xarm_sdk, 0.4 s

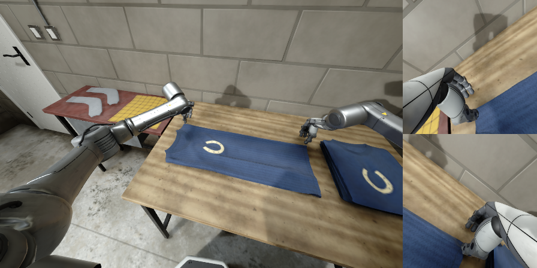R 721 -436 55, -4 1 -100, 99 -13 -4, 36, tips 14 25 134, 25 77 136, 6 76 135, -11 77 132. L 801 178 57, -4 0 -100, -99 13 4, 36, tips 14 -25 134, 25 -77 135, 6 -77 135, -11 -77 131. Base. Head 7 44. Camera 139 9 583, 71 9 -69, 13 -99 0
right.set_servo_cartesian([721.0, -435.9, 55.2, -177.6, -0.3, 82.4])
right.set_gripper_position(291)
right.move_thumb(14.4, 24.8, 134.0)
right.move_index(25.2, 76.8, 135.7)
right.move_middle(6.2, 76.4, 135.1)
right.move_ring(-11.1, 77.2, 131.7)
left.set_servo_cartesian([801.2, 178.2, 57.0, 177.6, -0.1, -97.2])
left.set_gripper_position(296)
left.move_thumb(14.3, -24.6, 134.3)
left.move_index(25.0, -77.0, 135.4)
left.move_middle(6.3, -76.8, 135.4)
left.move_ring(-11.2, -77.0, 131.4)
base.move(0.0, 0.0, 0.0)
head.move(7.4, 43.6)

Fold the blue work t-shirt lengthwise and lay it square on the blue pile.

right.set_servo_cartesian([716.9, -435.9, 83.2, -180.0, 0.0, 82.4])
right.set_gripper_position(292)
right.move_thumb(14.0, 24.9, 133.9)
right.move_index(25.3, 76.8, 135.7)
right.move_middle(6.3, 77.2, 135.5)
left.set_servo_cartesian([797.4, 178.8, 83.7, 179.8, -0.1, -97.2])
left.set_gripper_position(295)
left.move_thumb(13.8, -24.2, 134.5)
left.move_index(25.0, -76.9, 135.5)
left.move_middle(6.3, -77.2, 135.0)
left.move_ring(-11.1, -77.1, 131.4)
base.move(-0.1, 0.1, 0.0)
